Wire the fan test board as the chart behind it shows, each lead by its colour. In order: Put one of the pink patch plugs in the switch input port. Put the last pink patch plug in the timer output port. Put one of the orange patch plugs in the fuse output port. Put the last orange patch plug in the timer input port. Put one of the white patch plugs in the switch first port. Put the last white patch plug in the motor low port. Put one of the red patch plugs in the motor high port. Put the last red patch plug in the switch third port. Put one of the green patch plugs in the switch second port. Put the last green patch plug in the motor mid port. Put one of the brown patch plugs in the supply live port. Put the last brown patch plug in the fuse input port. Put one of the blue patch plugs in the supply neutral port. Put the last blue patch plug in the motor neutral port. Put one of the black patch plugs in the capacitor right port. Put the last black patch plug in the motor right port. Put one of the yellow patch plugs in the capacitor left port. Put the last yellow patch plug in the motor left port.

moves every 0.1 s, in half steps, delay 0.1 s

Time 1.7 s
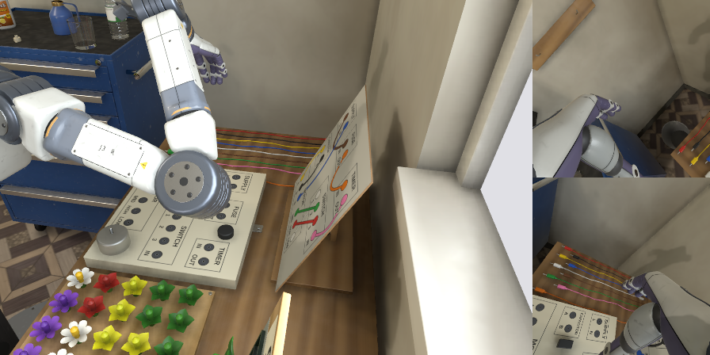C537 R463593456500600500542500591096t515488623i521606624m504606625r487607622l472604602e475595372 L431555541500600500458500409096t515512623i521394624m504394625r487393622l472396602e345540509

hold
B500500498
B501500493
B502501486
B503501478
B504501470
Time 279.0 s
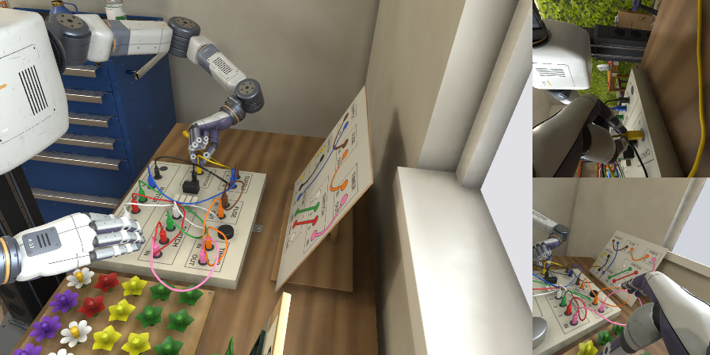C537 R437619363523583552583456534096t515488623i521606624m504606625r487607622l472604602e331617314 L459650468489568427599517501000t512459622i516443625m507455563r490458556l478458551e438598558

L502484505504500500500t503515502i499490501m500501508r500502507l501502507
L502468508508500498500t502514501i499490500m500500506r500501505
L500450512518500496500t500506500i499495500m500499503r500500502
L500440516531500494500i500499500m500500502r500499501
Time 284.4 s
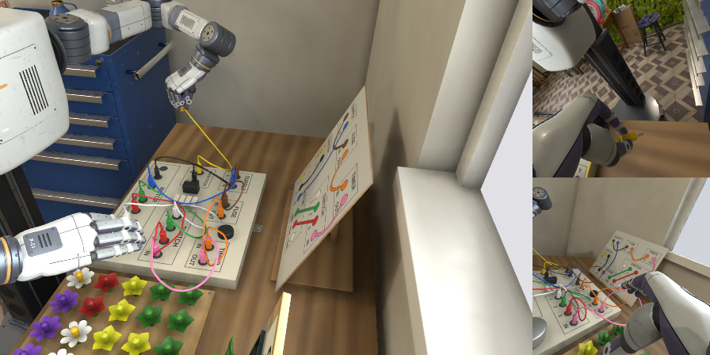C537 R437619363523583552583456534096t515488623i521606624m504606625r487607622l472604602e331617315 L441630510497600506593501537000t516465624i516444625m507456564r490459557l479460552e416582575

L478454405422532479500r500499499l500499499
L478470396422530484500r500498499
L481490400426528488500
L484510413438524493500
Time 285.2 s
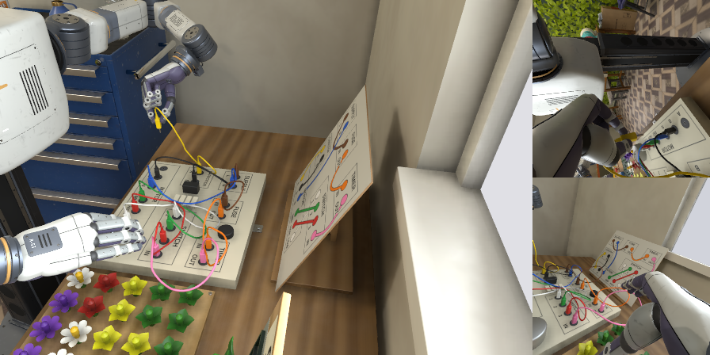C537 R437619363523583552583456534096t515488623i521606624m504606625r487607622l472604602e331616315 L434624475502566425600498502000t516465624i516444625m507455563r490457556l478458551e415582575

L498586499
L499574502
L499554502
L500534500
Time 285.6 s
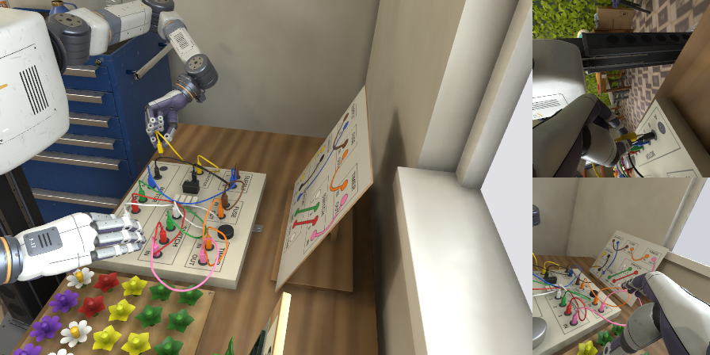C537 R437619363523583552583456534096t515488623i521606624m504606625r487607622l472604602e331616315 L434641474502564423600498501000t516465624i516444625m507455563r490457556l478458551e418585574

L500518500t503479491i504521490m500500499
Lt502487496i502513495
Lt502488496
Li502513495
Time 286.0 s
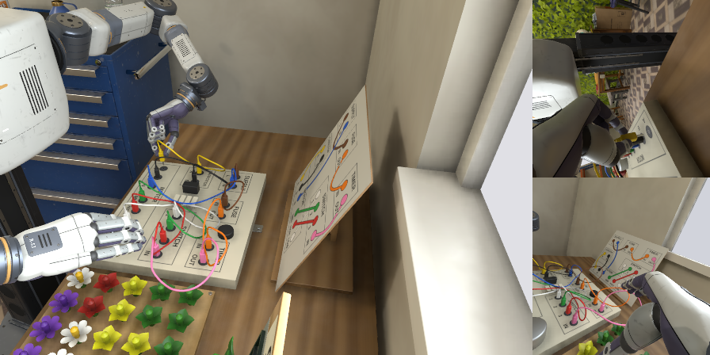C537 R437619363523583552583456534096t515488623i521606624m504606625r487607622l472604602e331616315 L434646474502564423600498501001t516465624i516444625m507455562r490457556l478458551e419586574

hold
hold
hold
L501506498501500503500
L501512498
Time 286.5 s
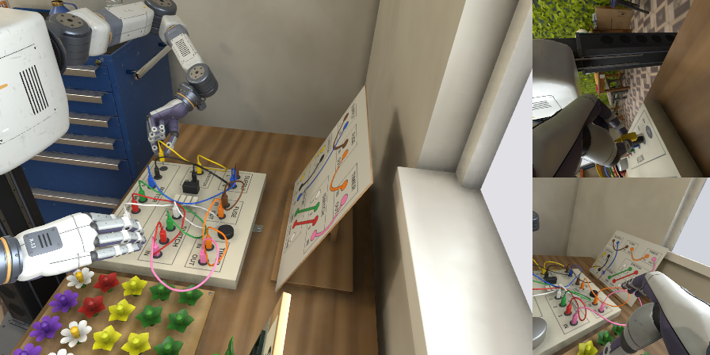C537 R437619363523583552583456534096t515488623i521606624m504606625r487607622l472604602e331616315 L434646474502564423600498501001t516466624i516444625m507455562r490457556l478458551e419586574

L501514498501500503500
L500512500
L500510500
L500510500
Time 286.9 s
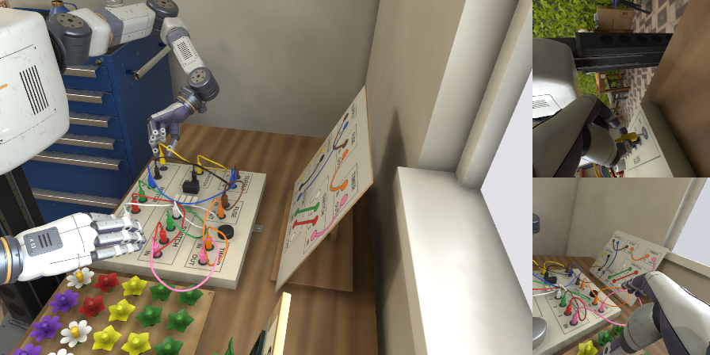C537 R437619363523583552583456534096t515488623i521606624m504606625r487607622l472604602e331616315 L434648473501564424600500501001t516466624i516444625m507455562r490457556l478458551e420587573

hold
L500504500
hold
Lt502486495i503514494
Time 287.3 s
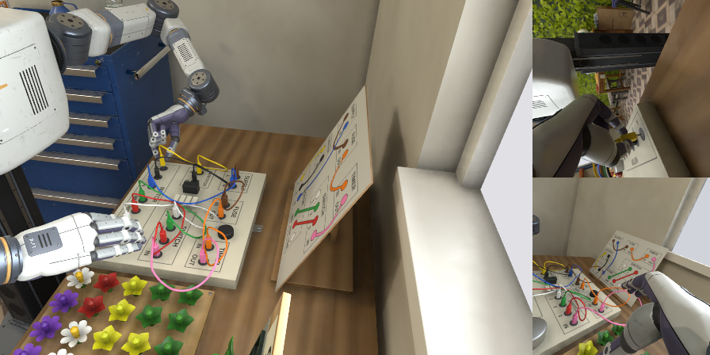C537 R437619363523583552583456534096t515488623i521606624m504606625r487607622l472604602e331616315 L434650473501564424600500501001t516465624i516444625m507455562r490457556l478458551e420588573

Lt502483494i503517493
L501502498501500503500t503478491i504522490
L503506499t503476490i504524488
L503510499501500507500t503479492i504521491
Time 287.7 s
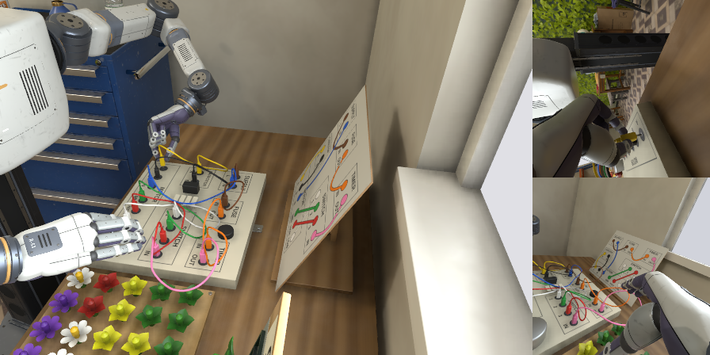C537 R437619363523583552583456534096t515488623i521606624m504606625r487607622l472604602e331616315 L434650473501565424600500501000t516465624i516444625m507455562r490457556l478458551e420588573

L502512501500500512500t504476490i505524488
L503512499500500516500t504474488i505527486
L503512499499500518500t505472487i506528485
L503512499498500515500
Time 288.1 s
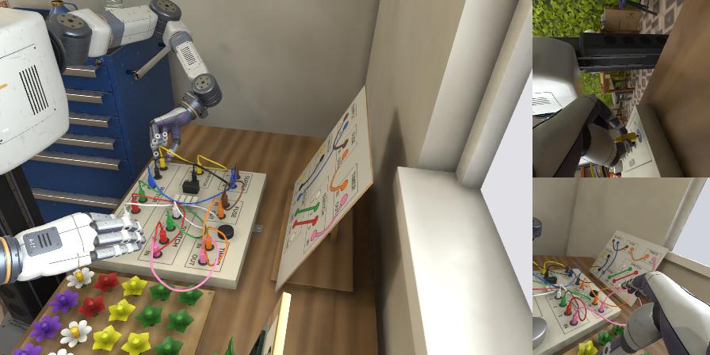C537 R437619363523583552583456534096t515488623i521606624m504606625r487607622l472604602e331616315 L434651473496564424600508501000t515465623i516444625m507455562r490457556l478458551e422589571

Lt506473488
hold
hold
L500504500t504486495i503515494
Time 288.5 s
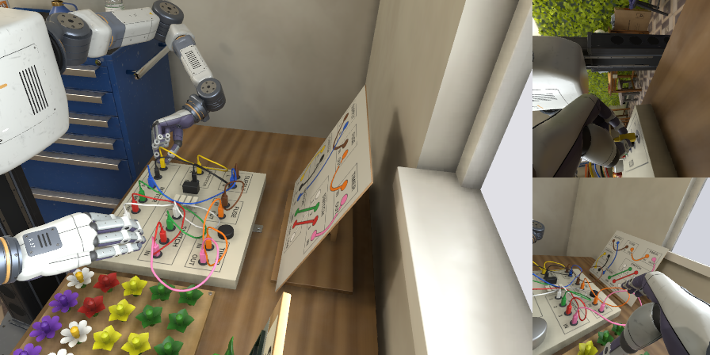C537 R437619363523583552583456534096t515488623i521606624m504606625r487607622l472604602e331616315 L434652473492563423599514501000t514464623i516444625m507455562r490457556l478458551e424590570

L500498500t500499500i500501500
L502492497503502502500t500502500i500498500
L501486494507502504500t500504500i499497500
L501480494508502502500
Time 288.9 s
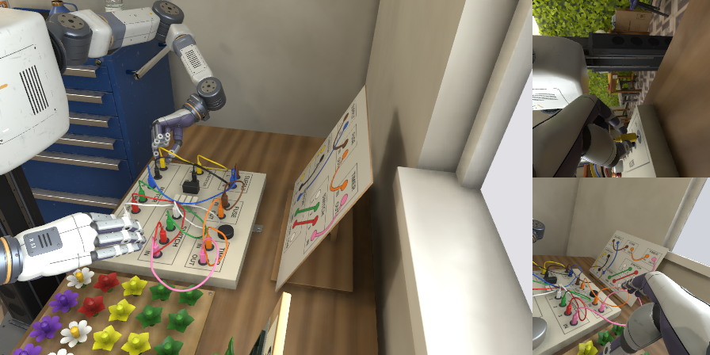C537 R437619363523583552583456534096t515488623i521606624m504606625r487607622l472604602e331617315 L434651473491564424599515500003t514466624i516441626m507455562r490457556l478458551e424590570

L501480494508500502500t501499500i500503499m499501512r500503510l501503509
L500486496507500504500t501492499i501509498m499501510r500503509l501503508
L499492497t502486497i502515495m500500505r500501504l501501503
L501498498502502501500t501501500i500499500m500500503r500500503l500500502
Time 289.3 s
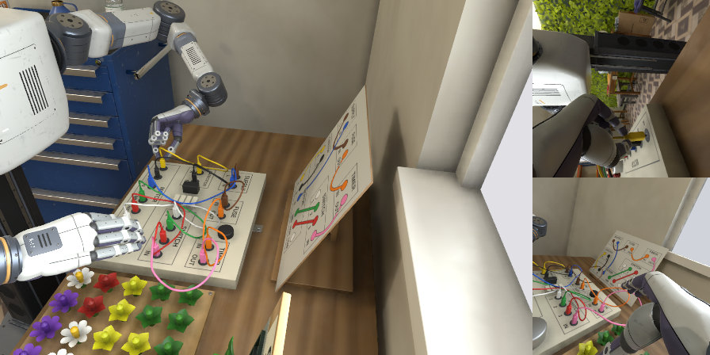C537 R437619363523583552583456534096t515488623i521606624m504606625r487607622l472604602e331616315 L434647472489568428599517501000t515464623i516445624m506457572r490460564l479461558e425590569

L500502500t501496499i501504499m500500501r500500501l500500501
L500504500t501489497i502511496m500500498r500500498l500499499
L500504500t502485495i503515494r500500497l501500497
L502504501t502485495i503515494m500500497r500500497l501499497
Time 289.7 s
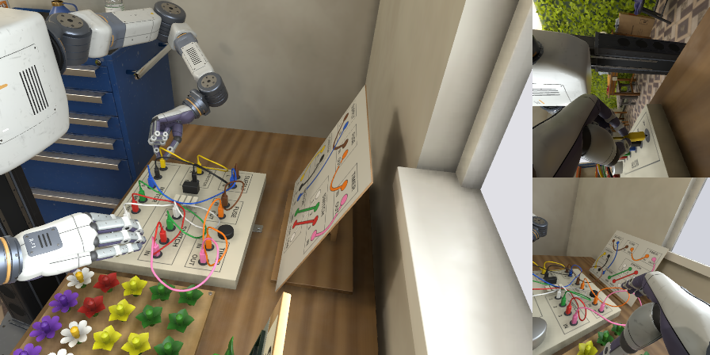C537 R437619363523583552583456534096t515488623i521606624m504606625r487607622l472604602e331616315 L434648472488568428599517500000t515462623i517446624m506456571r490460563l479460557e426590569

L502506501t502484494i502517493m500500497r500500497l501499498
L503508502m500500497l500500498
L504510500m500500497r500500497l500500498
L504512500i503518492m500500497l500500498
